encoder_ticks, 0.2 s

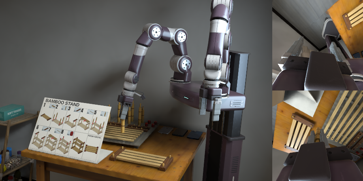R joints -6 14 56 93 -27 6 36, 415 -160 194, 20 -3 -98, -5 -100 2, 19. L joints 51 -1 15 142 0 23 -51, 194 354 332, 0 1 -100, 0 -100 -1, 94. Torso joints 843. Base. Camera 962 1546 695, -34 -92 -19, -94 33 5
1976,2212,2680,3110,1736,2116,2462,19,2628,2040,2220,3668,2044,2305,1472,94,843,0,0,2048

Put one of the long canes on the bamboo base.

1916,2277,2635,3105,1761,2099,2432,0,2629,2040,2220,3668,2046,2306,1470,94,843,0,0,2048
